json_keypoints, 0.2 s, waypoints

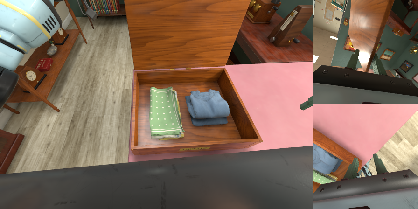R 330 -492 203, 1 1 -100, -64 -77 -1, 42. L 731 41 412, 33 -94 -7, 92 34 -21, 36. Base. Head -5 57. Camera 179 -6 530, 54 -5 -84, -9 -100 0
{"right": {"points": [329.5, -493.6, 323.5, 350.2, -468.6, 203.8, 310.4, -516.3, 203.1]}, "left": {"points": [690.5, 153.8, 420.5, 756.5, 50.7, 406.2, 704.7, 31.4, 417.9]}, "base": [0.0, 0.0, 0.000], "head": [-0.086, 0.995]}

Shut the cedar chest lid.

{"right": {"points": [329.2, -493.3, 323.4, 349.9, -468.4, 203.8, 310.1, -516.1, 203.1]}, "left": {"points": [678.7, 157.6, 420.3, 735.6, 49.7, 412.0, 690.8, 35.9, 419.4]}, "base": [-0.1, 0.0, 0.000]}
